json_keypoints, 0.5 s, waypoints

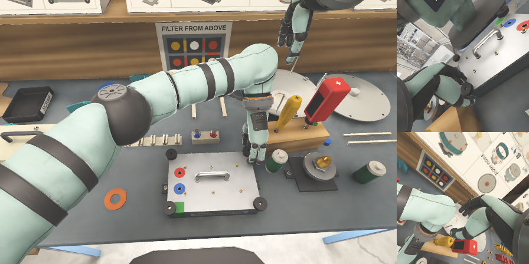R 461 -181 1153, 0 0 -100, 98 -18 0, 41, tips 12 13 104, 20 66 105, 6 66 105. L 391 -147 919, 0 0 -100, 99 13 0, 40, tips 13 -13 104, 20 -65 105, 5 -66 106. Base. Head -3 46. Camera 145 -6 1346, 59 -3 -81, -5 -100 1
{"right": {"points": [461.5, -181.0, 1272.7, 431.4, -175.7, 1152.7, 491.0, -186.8, 1152.6], "thumb": [12.5, 12.8, 104.1], "index": [20.3, 65.9, 105.4], "middle": [5.7, 66.1, 105.0]}, "left": {"points": [391.3, -147.7, 1038.6, 421.2, -143.4, 918.6, 361.7, -151.3, 918.5], "thumb": [13.0, -12.9, 104.4], "index": [19.8, -65.3, 105.4], "middle": [5.0, -65.7, 105.5]}, "base": [0.0, 0.0, 0.000], "head": [-0.048, 0.801]}

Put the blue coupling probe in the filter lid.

{"right": {"points": [405.9, -236.7, 1272.9, 375.7, -231.2, 1153.0, 435.7, -242.5, 1152.9], "thumb": [11.9, 12.7, 104.0], "index": [20.1, 66.2, 104.9]}, "left": {"points": [391.6, -137.1, 1079.5, 420.7, -129.1, 959.6, 362.8, -144.0, 959.4], "thumb": [13.0, -13.1, 104.4], "index": [19.7, -65.4, 105.4], "middle": [5.0, -66.2, 104.7]}}
